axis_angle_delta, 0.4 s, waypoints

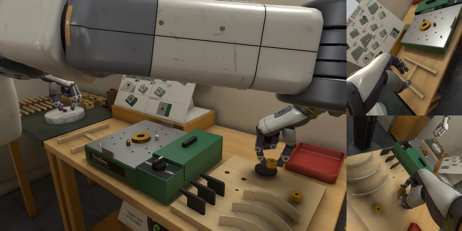R 438 -503 879, 1 0 -100, -10 100 0, 10, tips 15 28 124, 15 63 125, 6 44 66, -9 40 58, -21 40 53. L 473 187 932, 0 0 -100, -64 77 0, 24, tips 15 -27 124, 24 -67 126, 6 -67 125, -10 -41 66, -21 -39 59. Base. Camera -119 -509 1186, 85 40 -34, 41 -91 -3

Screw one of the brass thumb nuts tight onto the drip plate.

right position: 4.2 9.3 3.4; rotation: 0.01 0.02 1.00 13.9; gripper: 0.0; thumb: 0.2 1.6 -0.5; index: 0.2 -1.5 -0.5; middle: 0.0 0.0 -0.3; ring: -0.1 0.1 -0.1; little: 0.0 0.1 -0.3
left position: 0.0 0.0 0.0; gripper: 2.4; thumb: 0.0 0.0 0.0; index: 0.0 0.0 0.0; middle: 0.0 0.0 0.0; ring: 0.0 0.0 0.0; little: 0.0 0.0 0.0
base: 0.0 0.0 0.0
